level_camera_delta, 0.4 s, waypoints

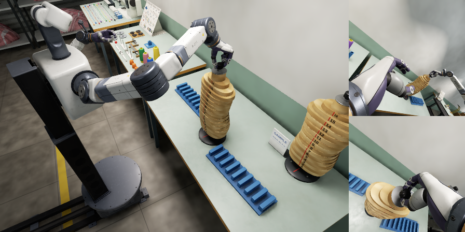R 180 506 862, 0 100 0, 90 0 45, 26, tips 15 27 124, 24 67 126, 7 68 125, -10 40 62, -21 39 56. L -428 522 1279, 65 -1 -76, -76 8 -65, 44, tips 15 -17 125, 23 -76 126, 6 -77 125, -10 -40 66, -21 -39 59. Base. Camera 998, -4 69 72, 100 6 0

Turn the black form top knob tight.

R500501501500538500484t505522493i498488497m500489496r500501496l500500497 L500500500500500500501t500500500i500500500m500500500r500500500l501500499 B499500500
